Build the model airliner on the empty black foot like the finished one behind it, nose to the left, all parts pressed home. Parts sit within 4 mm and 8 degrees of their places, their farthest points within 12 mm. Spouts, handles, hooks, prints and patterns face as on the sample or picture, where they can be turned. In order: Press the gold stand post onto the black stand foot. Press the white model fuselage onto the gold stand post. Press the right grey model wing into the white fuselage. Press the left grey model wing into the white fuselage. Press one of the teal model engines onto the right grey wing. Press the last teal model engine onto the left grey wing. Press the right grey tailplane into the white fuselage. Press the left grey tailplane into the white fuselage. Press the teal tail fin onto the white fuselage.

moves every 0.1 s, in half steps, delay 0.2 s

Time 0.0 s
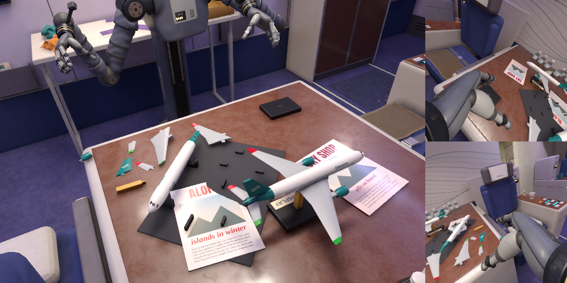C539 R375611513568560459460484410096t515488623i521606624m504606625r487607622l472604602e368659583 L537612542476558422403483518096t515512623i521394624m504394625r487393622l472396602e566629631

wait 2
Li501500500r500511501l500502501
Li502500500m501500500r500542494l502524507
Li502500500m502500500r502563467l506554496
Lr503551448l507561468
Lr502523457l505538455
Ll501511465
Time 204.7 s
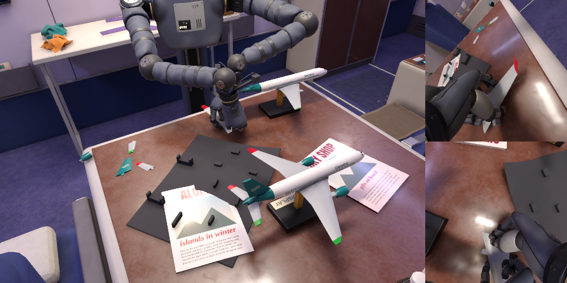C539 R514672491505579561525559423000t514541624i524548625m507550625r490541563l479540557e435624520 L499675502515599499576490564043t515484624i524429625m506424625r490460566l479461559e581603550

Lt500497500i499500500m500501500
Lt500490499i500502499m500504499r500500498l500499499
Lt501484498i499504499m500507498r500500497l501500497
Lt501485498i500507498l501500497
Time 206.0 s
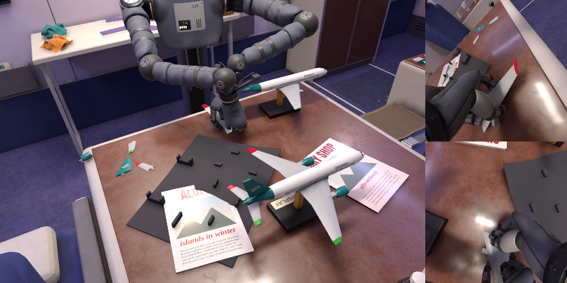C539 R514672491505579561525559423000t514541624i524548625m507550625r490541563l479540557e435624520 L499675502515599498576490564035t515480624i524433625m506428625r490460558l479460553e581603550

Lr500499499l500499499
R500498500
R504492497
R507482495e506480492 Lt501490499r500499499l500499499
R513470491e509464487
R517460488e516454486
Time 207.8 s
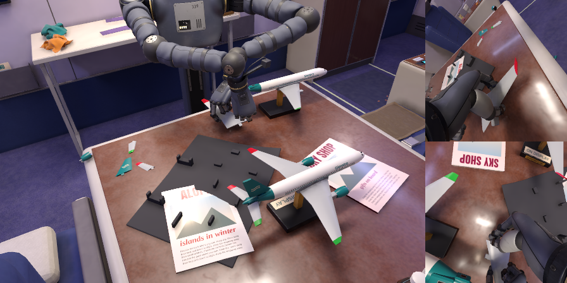C539 R522657486505579561525559423000t514541624i524548625m507550625r490541563l479540557e443605517 L499668502515599498576490564035t515480624i524433625m506428625r490458556l478458550e582599550

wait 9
Ri500502500
hold
hold
hold
hold
Rt500504498
hold
Rm500498499r500500499
Rt501505499i500501500l500500499
R498498499498500499500r500500498l500500498 L499496502498502499500
R492494498495498497500 L497490505496506500500
R481490493489496495500e459494484 L494482513496510500500
R468484488485494490500t500504498i501502500e433490478 L490470520491518500500
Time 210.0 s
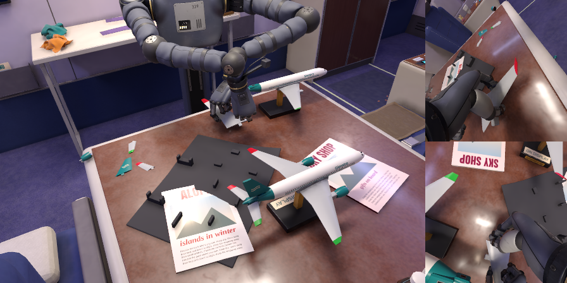C539 R521657486505579561526558422000t514541624i523548625m507550625r490541562l479540556e442605517 L499668502515599498577490563035t515480624i524433625m506428625r490458556l478458550e582599550

R458478486478492485500m499499499e414492475 L488458525488526501500
R450474484475490483500l500500501 L485450530486532502500
R445472484472488484500t500505498l500500501 L483446534485536504500
R444472483470488483500t501505499l501500500 L485446535483536503500t502490498i500504499r500499500
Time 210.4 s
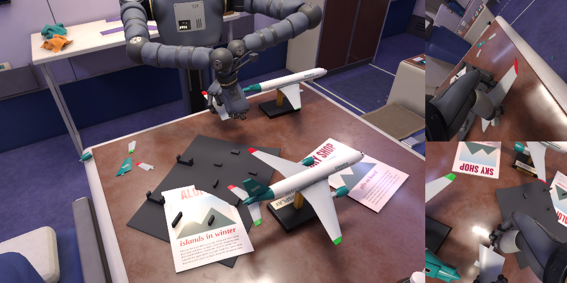C539 R514654483509586550534544417000t514540624i523548625m506550625r490541561l479540555e429604512 L497661506513598488586495551035t515480624i524433625m506428625r490458556l478458550e584596551

R445474484471488481500l500500499e405514502 L485446535484534501500
R445474484471488481500r500500499e409518508 L483448534486534502500t502488498i499505499m499504499
R444474483471488481500 L484448532486534502500t501488498i499507499m499505499
R444474481470488483500 L488452530486532502500t501488498
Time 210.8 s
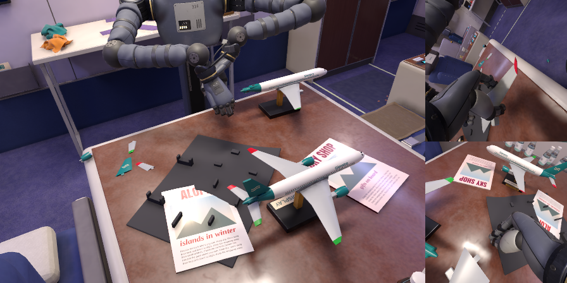C539 R503648479518593532546521414000t514541624i523548625m506550625r490541561l479540555e409605511 L493649513507596473596501527034t516479624i524433625m506428625r490457556l478458550e587591555

R446474482472490484500m500498499 L489458526487528503500t501492499i500505499m500503500
R450478484474490485500 L493470519493520501500e505480507
R455482487478490487500 L494482513496512500500e501484503
R467486490483492489500t500504498 Lt500492499i499505499m500504499
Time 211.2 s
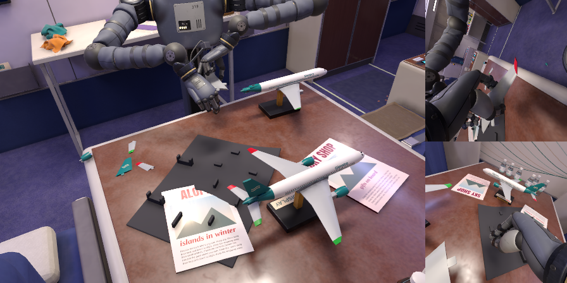C539 R492643474528595513554496416000t514541624i524548625m506550625r490541561l478540555e391607514 L490640518498593463600504505034t516479624i524433625m506427625r490457556l478458550e590586559

R480494495490496493500 L499500502500502500500
hold
hold
hold
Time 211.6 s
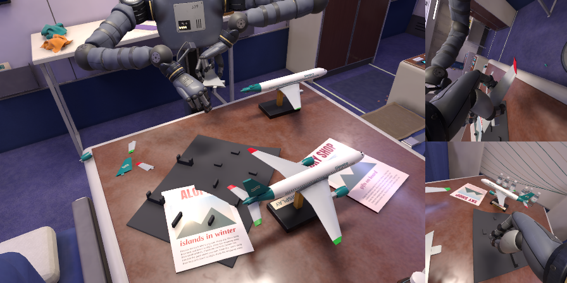C539 R486640472534594504557483420000t514541624i523548625m506550625r490541560l478540555e380609518 L489638519497593462600504501034t516479624i524433625m506428625r490457556l478458550e590584559

hold
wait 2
B500500504
B500500514
B500500529
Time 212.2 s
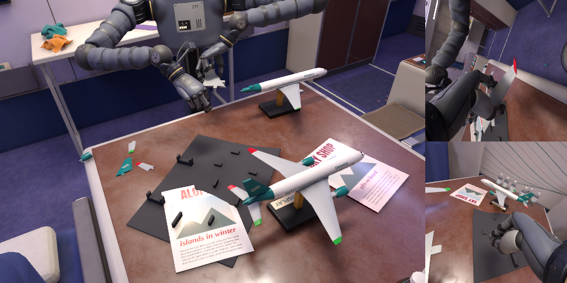C539 R486640472534594504557483420000t514541623i523548625m506550625r490541560l478540555e380609518 L489638519497593462600504501034t516479624i524433625m506428625r490457556l478458550e590584559

B500500542
R504500500 L504498500 B500500553
L504498502 B500500562
R502498501 B500500569
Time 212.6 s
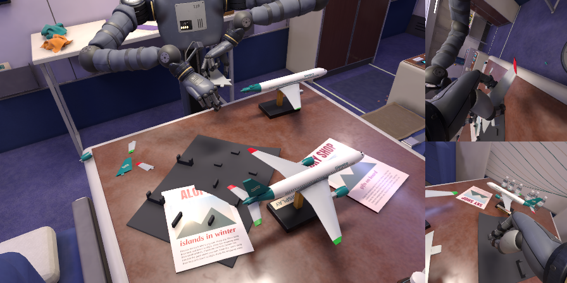C539 R496640474534594507563483424000t514541623i523548625m506550625r490541560l478540555e388609512 L496638521500593462600504509034t516479624i524433625m506428625r490457556l478458550e594584568

R501498503 B500500574
R501498503500498500500 L502500501 B500500577
B500500577
R500500500 B500500574
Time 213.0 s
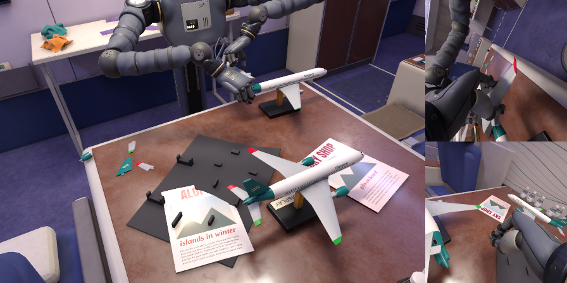C539 R525640483532594513577483438000t514541623i523548625m506550625r490541560l478540555e411609499 L515638529507593463596504528034t516479624i524433625m506428625r490457556l478458550e601584595

B500500570
B500500563
B500500554
L498500499 B500500543
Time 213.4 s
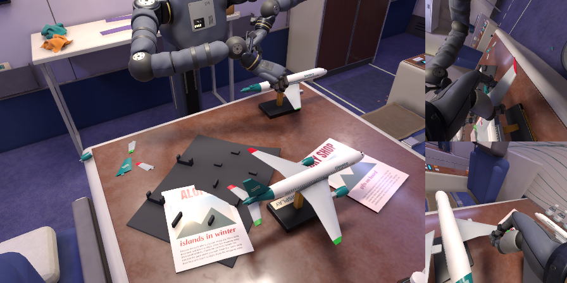C539 R553640500528594520589483457000t514541623i523548625m506550625r490541560l478540555e438609489 L533638543515593465587504549034t516479624i524433625m506428625r490457556l478458550e603584626

B500500532
R496500498 B500500518
hold
R497500496500502500500 L496498498
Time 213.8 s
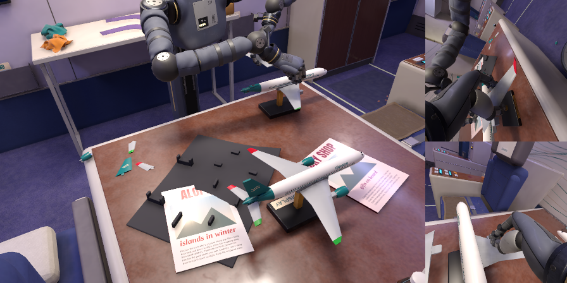C539 R568640513525594524594483470000t514541623i523548625m506550625r490541560l478540555e456609487 L543638553520593468580504560034t516479624i524433625m506428625r490457556l478458550e600584645

hold
hold
hold
R496508498i501504501 L501510498
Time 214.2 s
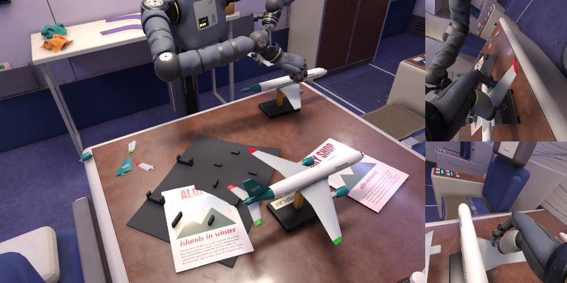C539 R569640513525594524594483470000t514541623i523548625m506550625r490541560l478540555e457609487 L543638553520593468579504561034t516479624i524433625m506428625r490457556l478458550e600584646

R494516495500502500500t501503499i501503500m500499500r500500501l501500501 L502524496t499491499
R491522496t500499500i501505500m500503500r500500502l500500502 L504542493
R490522502t500496500m500505500l500499504 L504556491
R490516506t500496500i501506500m500505500r500500502l500499504 L506556487
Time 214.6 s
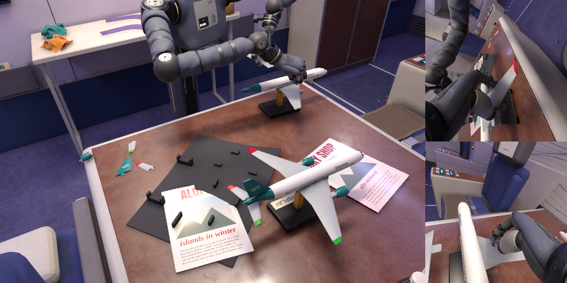C539 R568642513525594523594483469000t514541623i524548625m506550625r490541561l478540555e456610487 L543640553520593468579504561034t516479624i524433625m506428625r490457556l478458550e600586645

R493508510t500497501i500506501r500500502 L507546486
R496504509 L507528486
R496502507i499501500r500500502 L507514486
L504504488
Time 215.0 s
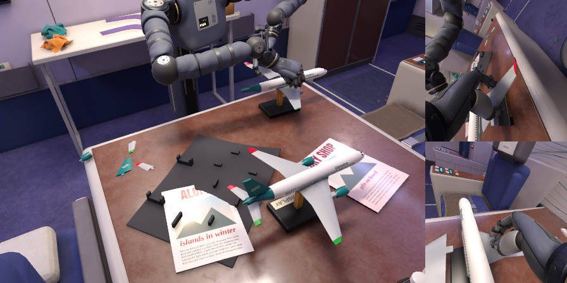C539 R566645514525594523594483469003t514537624i525555625m506555625r490541563l478539559e454612487 L545651550520593468579504561034t514479624i524433625m506427625r490457556l478458550e600592642

Rt501501500 L502500492
Rr500499501 Lt502492498
hold
hold
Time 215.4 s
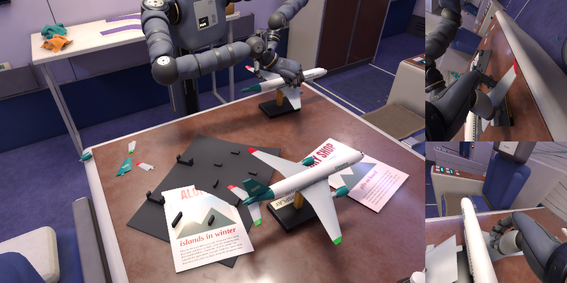C539 R566646515525594523594483469004t514537624i524556625m506555625r490541565l478539560e454612487 L546653548520593468579504561034t514479624i524433625m506427625r490457556l478458550e600593641

hold
L501500498497500501500
L502500496497498501500
L503500495497498501500
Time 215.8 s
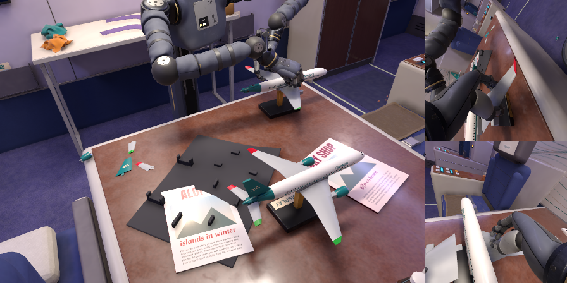C539 R566646514525594523594483469003t515537624i524556625m506555625r490540566l478539560e454612487 L546653548520593468579504561034t516479623i524433625m506428625r490457556l478458550e600593640

L503498495497498501500
L503498495
L503500495
R501500503 L501500494
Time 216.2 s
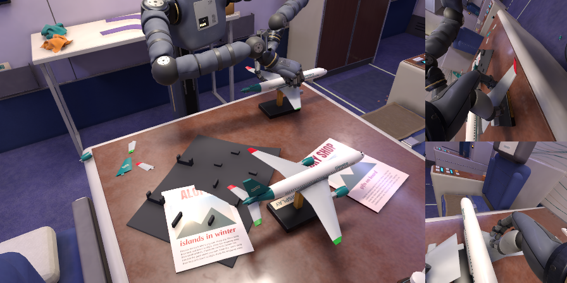C539 R566646514525594523594483469003t515537624i524556625m506555625r490540566l478539560e454612487 L546653546520592466578506562034t516479623i524433625m506428625r490457556l478458550e600594641

R503500508 L502500492
R505500513 L504500493
R507500517 L503498495
R507500517
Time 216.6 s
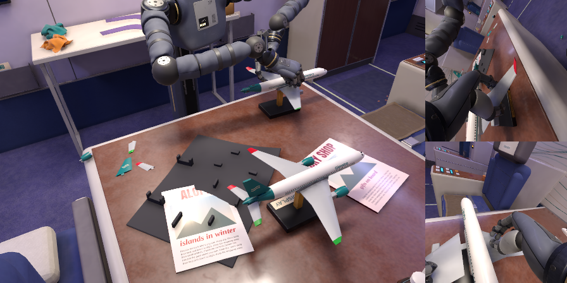C539 R566646515525594523594483469003t515537624i524556625m506555625r490540566l478539560e454612487 L547653545520592466578506562034t516479623i524433625m506428625r490457556l478458550e600594640

R505500513 Lt500491499m499505498
R502500505 Lt500492499
L500500500t501490499i499506499m499506498
Lt501492499i500505499m500505498
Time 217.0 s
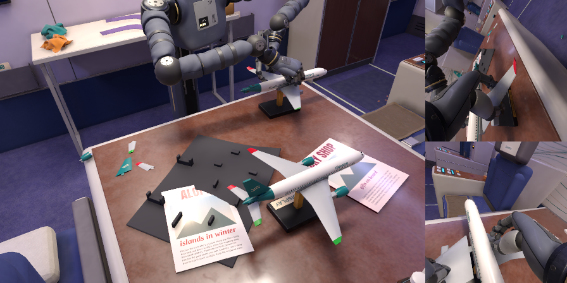C539 R567646518525594523594483469003t515538624i524556625m506555625r490540566l478539560e456613488 L547653544520592466578506562034t515479623i524433625m506428625r490457556l478458550e600594639

Li500504499
Lt501490499i500505499
L501500498t501486497i499507498m500507498
L502500496t501485497
